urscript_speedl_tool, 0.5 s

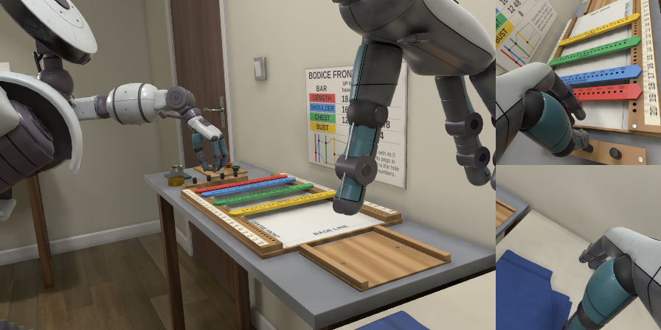R 140 94 347, 0 100 0, 93 0 36, 119, tips 21 -14 152, 30 130 154, 6 130 155. L -142 290 1405, 2 100 0, -86 2 51, 17, tips 21 -39 153, 30 -77 155, 6 -77 155. Camera 363, -1 20 98, 100 6 0

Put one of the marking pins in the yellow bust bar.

speedl(in_tool([0.000, 0.000, 0.000, 0.00, 0.00, 0.00]), a=5) # right
rq_move(0) # right
set_thumb([0.000, 0.000, 0.000]) # right
set_index([0.000, 0.000, 0.000]) # right
set_middle([0.000, 0.000, 0.000]) # right
speedl(in_tool([-0.011, 0.039, 0.010, 0.01, 0.00, -0.02]), a=5) # left
rq_move(217) # left
set_thumb([0.000, 0.000, 0.000]) # left
set_index([0.000, 0.000, 0.000]) # left
set_middle([0.000, 0.000, 0.000]) # left
